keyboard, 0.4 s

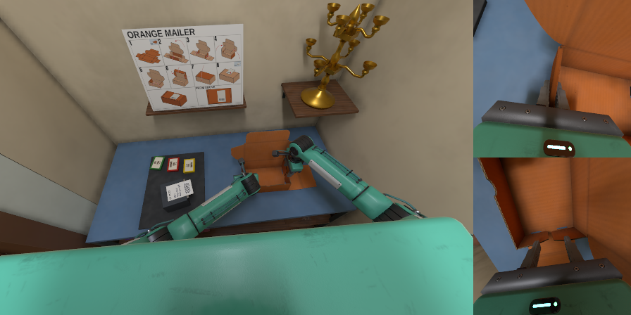R 255 760 445, -1 100 7, -11 -7 99, 50. L 36 804 429, -6 81 59, 99 -1 12, 11. Base. Head -5 56. Camera 1703, 0 83 56, 100 0 0

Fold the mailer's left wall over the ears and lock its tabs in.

R> r1 L> d1 f16 x3
